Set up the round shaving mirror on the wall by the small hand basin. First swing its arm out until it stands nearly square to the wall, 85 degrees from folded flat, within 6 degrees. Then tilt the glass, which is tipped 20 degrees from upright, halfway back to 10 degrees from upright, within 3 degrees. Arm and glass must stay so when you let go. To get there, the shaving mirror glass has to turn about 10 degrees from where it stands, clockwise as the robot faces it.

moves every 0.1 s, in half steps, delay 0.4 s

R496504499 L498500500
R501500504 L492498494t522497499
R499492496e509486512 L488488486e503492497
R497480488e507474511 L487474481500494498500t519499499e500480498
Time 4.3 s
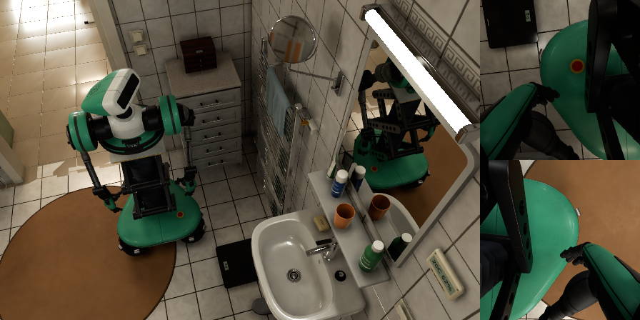C552 R296999571527568568488573432096t515488623i521606624m504606625r487607622l472604602e266896589 L392999598442567546457427552096t517509624i521394624m504394625r488393622l472396602e405895629

R497466488500500498500e507462513 L485462481t519502498e500468498
R497458495e507454519 L487452489t519505498e500460502
R499448502e504446526 L486444495t519508497e500452510
R500452508e506448525 L487446499t518511496e502454508
R498456509500500500500e508450523 L486450501t516514495e504456507
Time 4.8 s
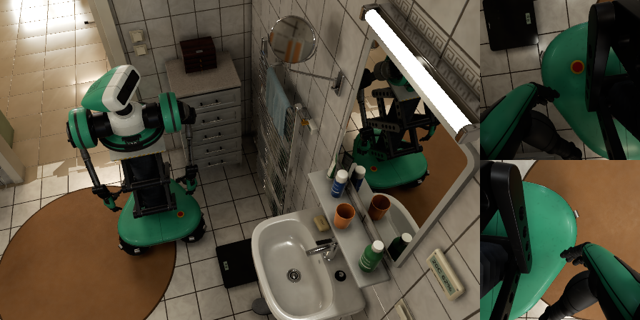C552 R297999570527568568488573432096t515488623i521606624m504606625r487607622l472604602e266894589 L393999598442568545457427554096t518505625i521394624m504394625r488393622l472396602e406893630

R499460506e509454520 L488454501t517517494e505458503
R499462504e511456518 L486458501t516518494e504460501
R499462504e510456516 L486458501t515518493e504460501
R499462502e508456517 L484456500t515518493e504460501
R499460504e508456517 L486454501t515515493e505460503
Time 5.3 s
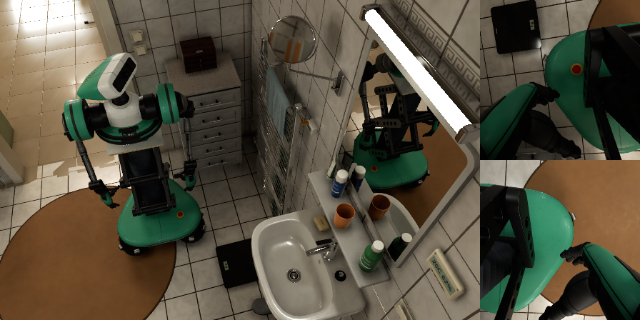C552 R296999570527568567488572432096t515488623i521606624m504606625r487607622l472604602e265880592 L393999597442568545457428554095t518504626i521394624m504394625r488393622l472396602e405879632

R497462505e508456517 L486456501t515514494e504460501
R497462505e510456514 L486458501e504460499
R497462503e512456514 L484458500t515510495e504460499
R499460502e510456514 L484456500t515509496e506458499
R499462504e510456514 L486456501t515507496e506458499
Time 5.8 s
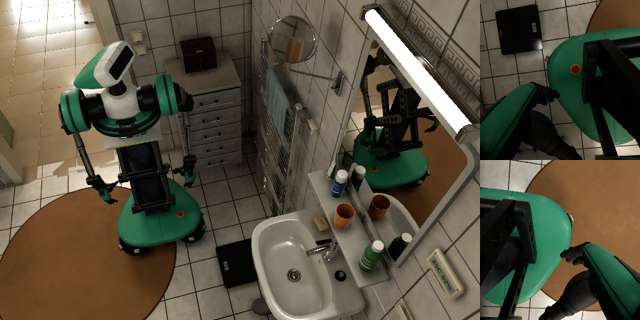C552 R297990570527568568488572432096t515488623i521606624m504606625r487607622l472604602e264869593 L393991597442568545457428554096t517514622i521394624m504394625r488393622l472396602e404869633

R497464505e511456512 L486458501504496499500e503460497
R497472505e516460506 L486466501t516507497e504464491
R499482502e517472504 L485478499t516506497e505474488
Lt517507497e506488492
hold
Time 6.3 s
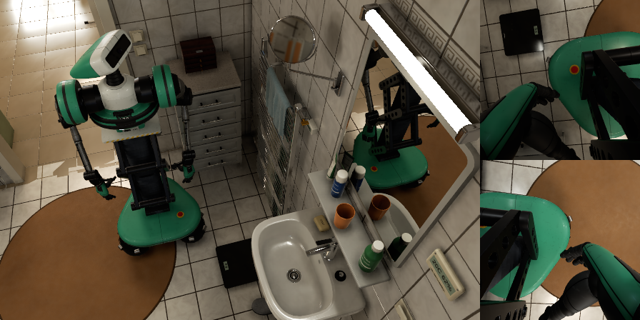C552 R297980571527568568488572432096t515488623i521606624m504606625r487607622l472604602e264860593 L393981597442568545457428554096t515516622i521394624m504394625r488393622l472396602e404860634

L485500499t516506497
L486498501
Lt517505497
Lt500499501
Lt502499501
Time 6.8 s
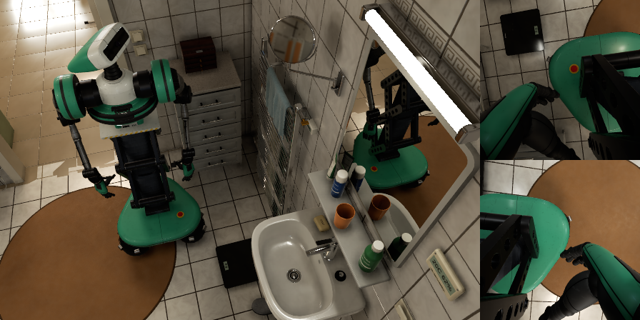C552 R297977571528568568488572432096t515488623i521606624m504606625r487607622l472604602e265855593 L393978597442567546458427553096t515514622i521394624m504394625r488393622l472396602e404855632

Lt501499501i501500500r500511501l500502501
Li502500500m501500500r500542494l502524507
Li502500500m502500500r502564467l506554496
Li502500500r503552448l507562468
Lr502524453l504538454
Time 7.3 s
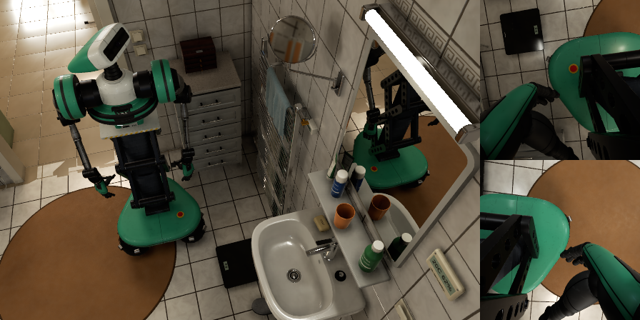C552 R297977571528568568488572432096t515488623i521606624m504606625r487607622l472604602e265855593 L392977597441567546457427553096t511512623i521394624m504394625r488395622l472396602e404855633

Ll502512465
Lt506500501
Lt507500501
Li500502501m500501500r500499499l500500496
L497498488498500499500t505495502i500509501m500506500
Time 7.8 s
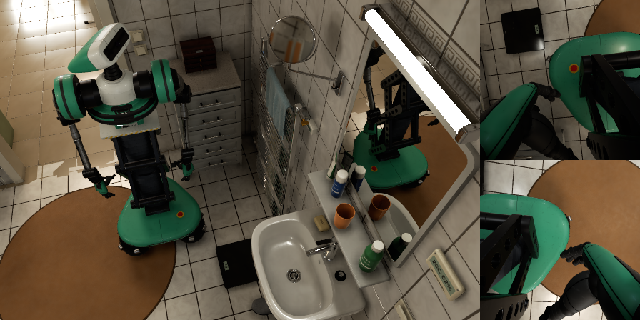C552 R297977571528568568488572432096t515488623i521606624m504606625r487607622l472604602e265855593 L392977597441567545457427552096t511512623i524394624m506394625r490461571l478462570e403855633

L503496470493502498500t504489502i500514501m500512500
L511490442487504497500i500512500m500512500
L516486424483508496500t504489501i500510500m500512500
R496504501502500500500 L523478410480510495500t503490500i500511500m500512500
L525474401478512493500t502490500i500512500m500512500
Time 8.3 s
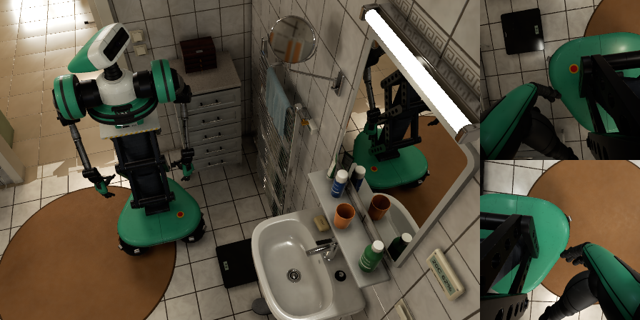C552 R297977571528568568488572432096t515488623i521606624m504606625r487607622l472604602e265855593 L392977595442568545457428554092t512508624i524404626m506400625r490460566l478461560e404855632

L528468394476514494500t500490500i500511500m500512500
L526464395476514494500t500490500m500512500
L524458395476514494500t500490500i500505500m500505500
L521454398475516492500t500490500i500504500m500505500
L519450401475516492500t500497499i500505499m500503499r500500499
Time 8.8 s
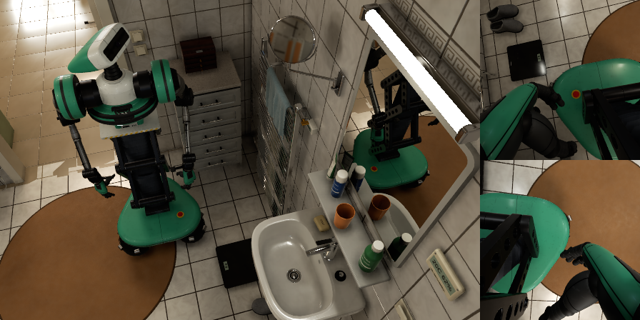C552 R296977571528568568488573432096t515488623i521606624m504606625r487607622l472604602e265855592 L399972572449578537460441570057t515492625i524421626m506419625r490460566l478461560e407857628

L519448401475516492500t501484497i499511498m500511497r500500497l501499498
L520444403475516492500t500498500i500501500m500501500r500501500l501500500
L518440403475516492500t501488498i499504499m500504499r500500499l501500499
L514436406475518492500t499505501i500494501m500495502r500500501l500500501
L513432410475518490500
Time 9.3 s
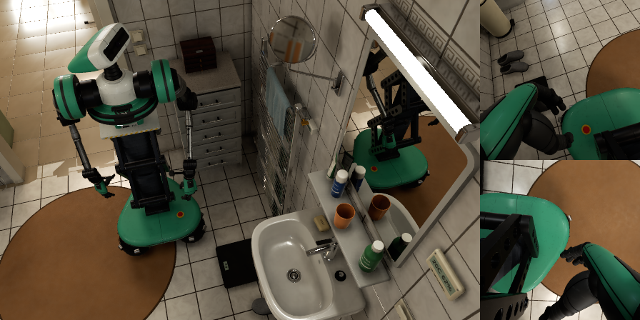C552 R296977571528568568488573432096t515488623i521606624m504606625r487607622l472604602e265855593 L405960545459587526467460585034t515479624i524431625m506429624r490460565l478461559e412859623

L512428413477518489500i501496501r500500501
L510426415476518487500
L509422418476520487500
L507420420474520488500
L508416424476520485500
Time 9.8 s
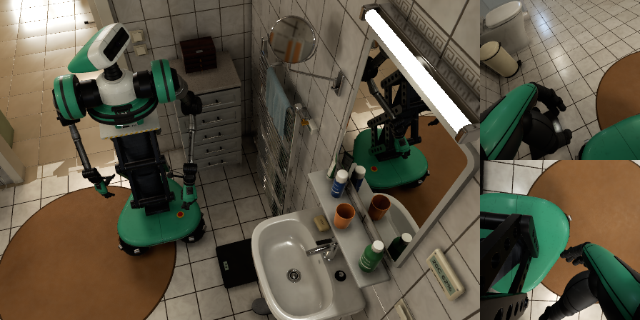C552 R296977571528568568488573432096t515488623i521606624m504606625r487607622l472604602e265855593 L411944520469594512479481596035t515477624i523428625m506428625r490460566l479461560e419861616

L507414426475520483500
L506410431475522483500
L504408433475522481500
L505406437476522479500
L506406441476522477500
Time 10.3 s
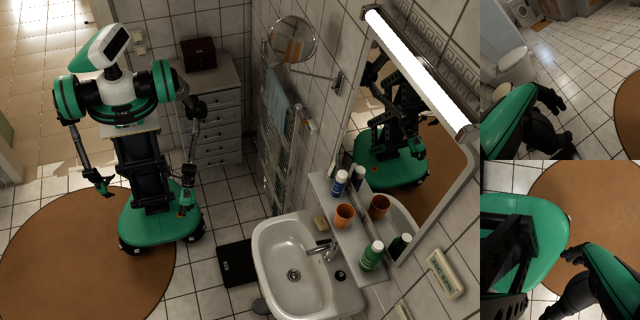C552 R296977571528568568488573432096t515488623i521606624m504606625r487607622l472604602e265855593 L414923499482598495495504600036t515478624i524428625m506427626r490460566l478461560e426861608

L508404447476522477500
L509404451477522475500
L509406454479522472500e549472472
L510408456479520472500
L515408461480518470500
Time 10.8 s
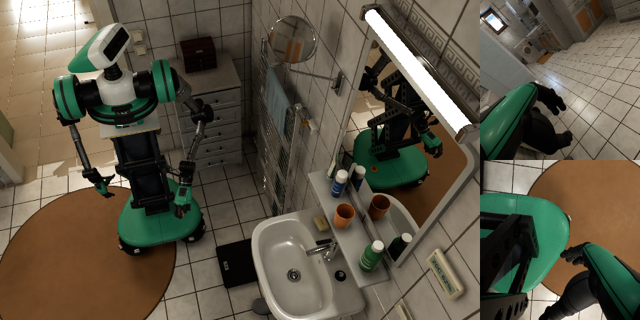C552 R296977571528568568488573432096t515488623i521606624m504606625r487607622l472604602e265855593 L417898482497597476517524596036t515478624i524428625m506427626r490460566l478461560e435858599

L516410465480518470500
L522412470482516467500
L524414473483514465500
L531414476483512465500
L534414477485512464500
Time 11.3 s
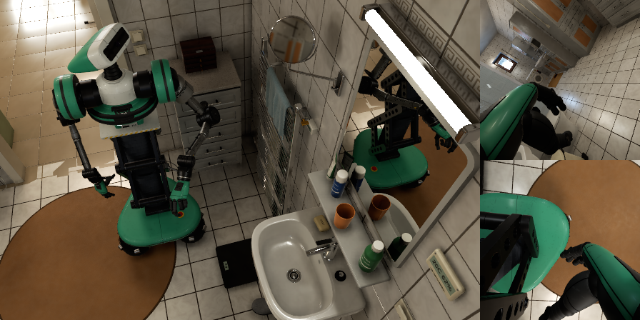C552 R296977571528568568488573432096t515488623i521606624m504606625r487607622l472604602e265855592 L422876471514591460538532587036t515478624i524428625m506427626r490460566l478461560e441855592

L540412480485508463500
L545414483487506462500
L551414488487504462500
L555412491489502462500
L558412494489498462500
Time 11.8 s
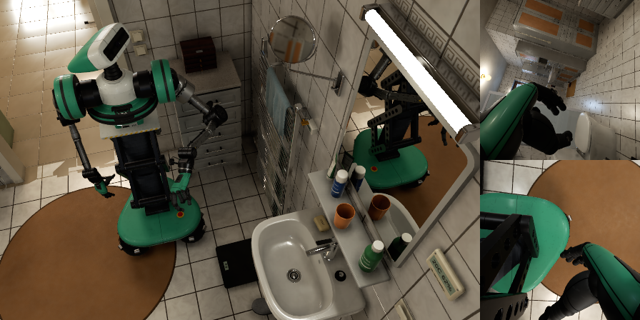C552 R296977571528568568488573432096t515488623i521606624m504606625r487607622l472604602e265855592 L433851463536574444559529576036t515478624i524428625m506427626r490460566l478461560e453844583

L561412497489496464500
L563414503490494465500
L565414507492492467500
L564414511492492467500
L565414515492490469500
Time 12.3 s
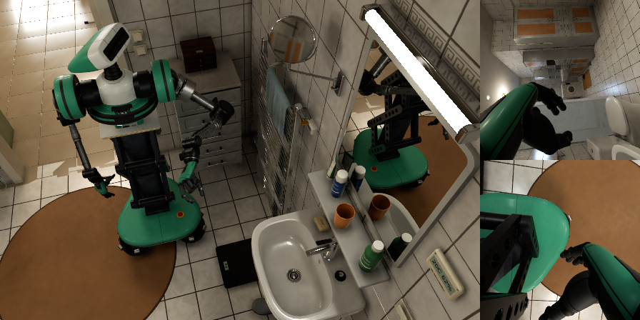C552 R296977571528568568488573432096t515488623i521606624m504606625r487607622l472604602e265855592 L447830460555555437566517573036t515478624i524428625m506427626r490460566l478461560e460835581

L564416519493488471500
L563416524493488473500e521454536
L561418530493488473500
L560418535492486475500
L558416537492484477500
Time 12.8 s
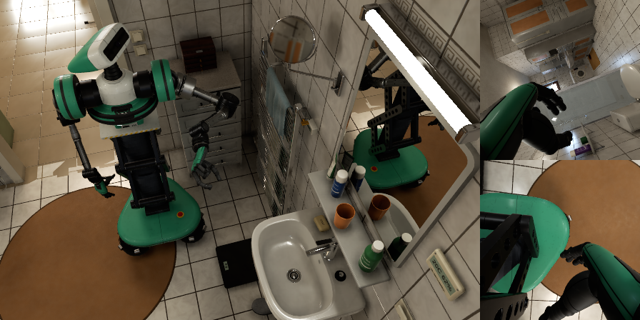C552 R296977571528568568488573432096t515488623i521606624m504606625r487607622l472604602e265855592 L468804464573530439563503577036t515478624i524428625m506427626r490460566l478461560e467821583

L559418541492484477500
L558420544495484479500
L555422548495484479500
L550420554493484481500e503448555
L547422558493482481500e498470552
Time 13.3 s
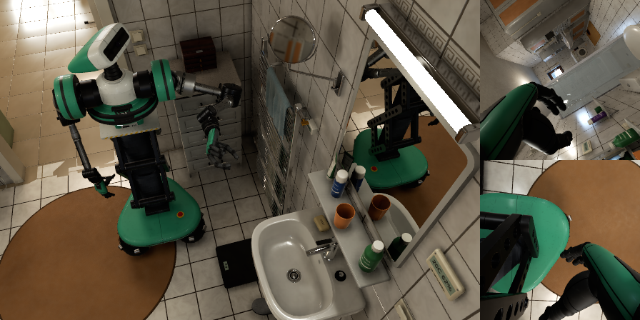C552 R296977571528568568488573432096t515488623i521606624m504606625r487607622l472604602e265855593 L485782473584509447553496585036t515478624i524428625m506427626r490460566l478461560e471811590

L547426567494482483500
L549426573494480483500
L548436579494480485500
L545436582492480485500
L540438587492480485500
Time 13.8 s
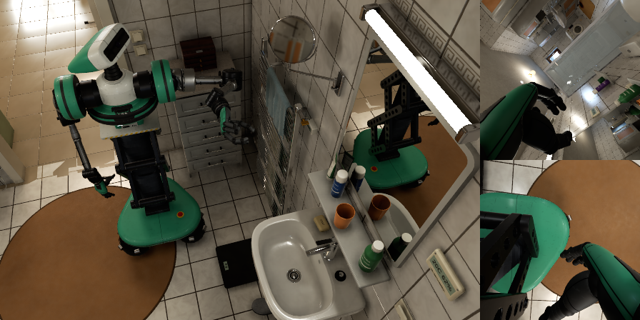C552 R296976571528568568488573432096t515488623i521606624m504606625r487607622l472604602e265854592 L499761488591491459540493591036t515478624i524428625m506427626r490460566l478461560e472800601

L535442592493478487500
L530448598493478487500
L527452601493480487500
L521460596493482489500
L515468587494484491500
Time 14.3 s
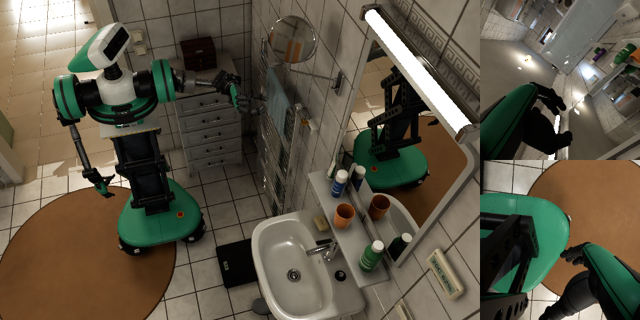C552 R296977571528568568488573432096t515488623i521606624m504606625r487607622l472604602e265855592 L511745510594477476524494597036t515478624i524428625m506427626r490460566l478461560e470811601

L506478568494488493500
L502486549495490495500
L497492530
L497496513
hold
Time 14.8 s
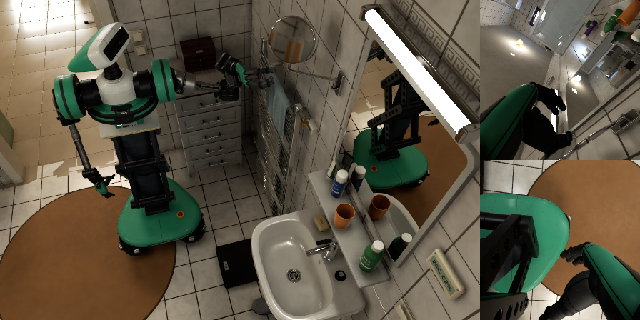C552 R296977571528568568488573432096t515488623i521606624m504606625r487607622l472604602e265855592 L517735531594468489511498599036t515478624i524428625m506427626r490460566l478461560e468817601

hold
hold
hold
hold
L492498500
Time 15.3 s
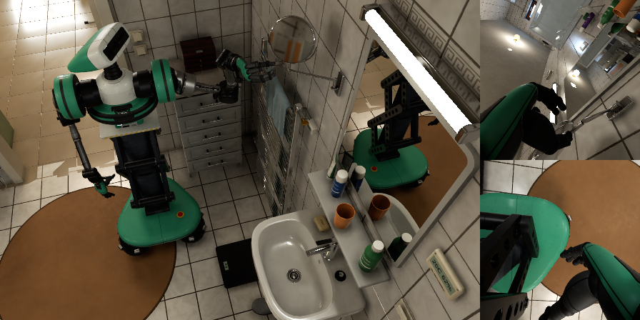C552 R296977571528568568488573432096t515488623i521606624m504606625r487607622l472604602e265855592 L518734537594467493507500600036t515478624i524428625m506427626r490460566l478461560e467820601

L488498501
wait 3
L510494500
L528490497t500497500i500503500m500503500
L542486496t500495500i500505500m500505500
L549486496500502502500i500505500m500505500
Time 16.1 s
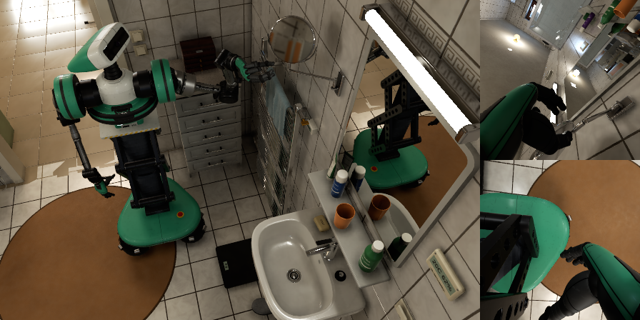C552 R296977571528568568488573432096t515488623i521606624m504606625r487607622l472604602e265855592 L517734537594467493508500600036t515478624i524428625m506427626r490460566l478461560e467820601

L547484497t500496500i500505500m500505500
L540486496t500496500i500505500m500505500
L528490497t500496500i500505500m500505500
L518494498t500496500i500506500m500506500
L506496501t500496500i500506500m501506500
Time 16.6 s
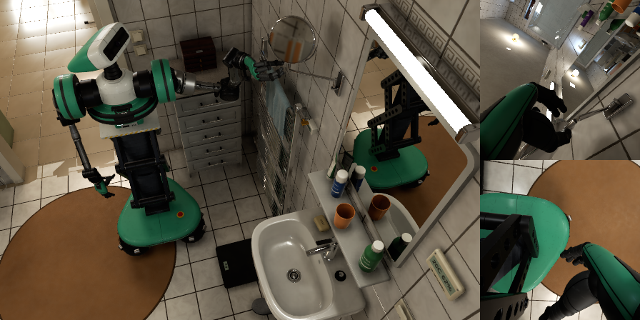C552 R296977571528568568488573432096t515488623i521606624m504606625r487607622l472604602e265855592 L528730535594468492508500600025t515473624i524433625m506433626r490460566l478461560e469815601

Lt500496500i500506500m501506500
Lt500496500
Lt500496500
Lt500499500
Lt500495499i499504499m499504499r500500499l500500499
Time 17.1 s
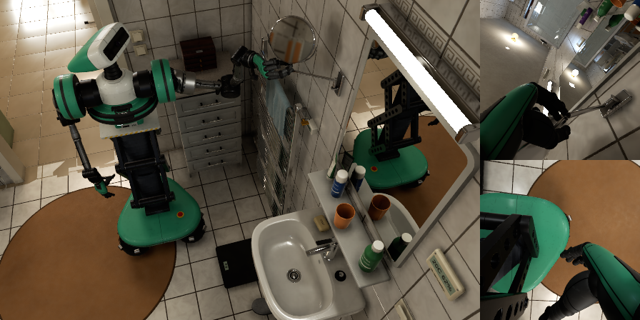C552 R296977571528568568488573432096t515488623i521606624m504606625r487607622l472604602e265855592 L534729535594468492508500600011t515467624i524442626m507442626r490460566l478461560e469812602

Lt501490497i499506498m499507497r500500497l501500497
L492500494500496500500t501489496i499506498m499507497
L490500486500492500500t501491497r500500497
L485500473500484500500r500500497l501500497
L483500463500478500500m500506497
L482500453502472500500r500500497
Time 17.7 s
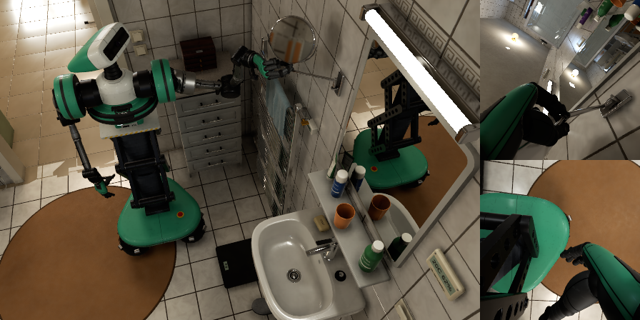C552 R296977571528568568488573432096t515488623i521606624m504606625r487607622l472604602e265855592 L534729535594468492508500600003t515463624i523447625m506445626r490460564l479461558e470812602

L485500446502468500500m500506498r500499497l500500498
L487500446500466500500t501493498m499505498l500500498
L491502447500466500500i499502499r500499498l500499498
L496502450500466500500t501494499i499502500r500499498
L499500447500466500500t501495499i500501500m500504498l500499499
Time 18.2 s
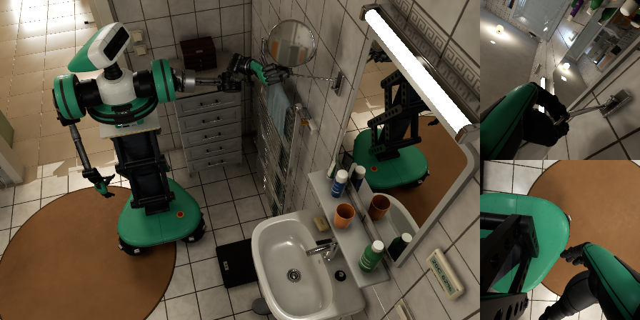C552 R296977571528568568488573432096t515488623i521606624m504606625r487607622l472604602e265855592 L532729527594468509490499599002t515463624i523448625m507445625r490460560l479461554e471798603

L501500446500470500500r499498500l500499500
L502500450500472500500t501497499m500503499r499499501
L501500461500478500500t501498499i499500500m500502499r500500502l500500502
L500500473500484500500i500499500r500501503l500501502
L497500486500492500500t500499499r500501503l501501503
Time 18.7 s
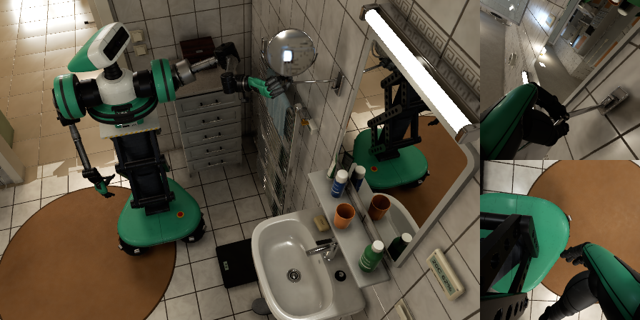C552 R296977571528568568488573432096t515488623i521606624m504606625r487607622l472604602e265855592 L532729517588468535463500593002t514464624i523448625m506445625r490459557l479460552e466765601

Lr500501503
L493502496t500492498i500502499m500502499
Lt500489497i499504499m500504498r500500499l500500499
Lt501485496i499505499m500505498r500500497l500499498
Lt501489497i499503499m500504498r500500498l500500498
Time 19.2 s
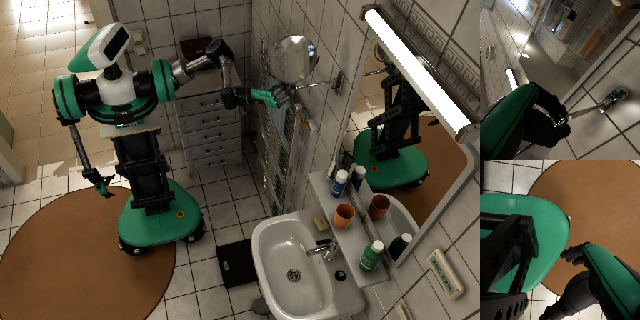C552 R296977571528568568488573432096t515488623i521606624m504606625r487607622l472604602e265855592 L533729509580467550447500585006t515467625i523447625m506447625r490459561l479460555e460753586

L490502494t500497499i500499500m500501500r500500501l500500501
L487502491t500502500i500498500m500499500
L481502488t500502500i501497500m500498500
R498506500 L470502487t500502500i501497500m500497500r500500501
L451498483t500501499i500497500m500497500
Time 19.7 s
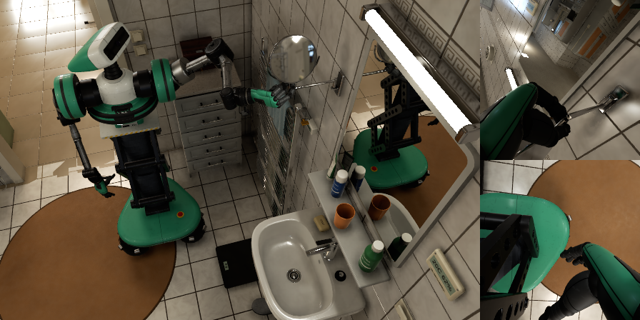C552 R296977571528568568488573432096t515488623i521606624m504606625r487607622l472604602e265855592 L533729509580467550447500585003t516466625i523450624m507447625r490459560l478460554e460753586

L433492479498502500500t500504499i500492500m500492500r500500501l501500501
L418478477493506504500t499509500i500486501m500487501r500500502l500500502
L410468479487510505500t499510500i500484501m500485501
L414452484481516507500t500505500r500500502l500500502
L424444492478520510500r500500502
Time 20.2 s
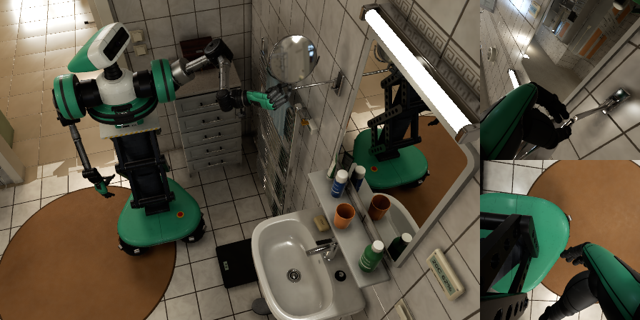C552 R296977571528568568488573432096t515488623i521606624m504606625r487607622l472604602e265855592 L526729505580467550447500585011t516470624i524445624m507444625r490459562l478460555e458751584

L443438502476522510500i500498500
L456438507476522510500r500500502l501500501
L472434513473522509500
L480432517473524509500l500501501
L491426523476524510500l500501501
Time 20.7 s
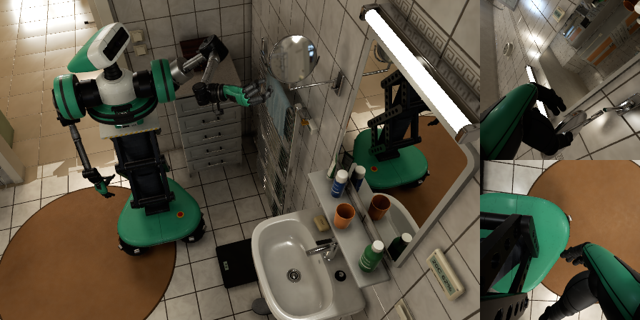C552 R296977571528568568488573432096t515488623i521606624m504606625r487607622l472604602e265855592 L507719501588479543458509590036t515479624i523428625m507428626r490459565l478460558e453745584

L498422527478522510500e515518519
L509424529481518507500
L515434527484514504500
L516450523
L512468516496504501500
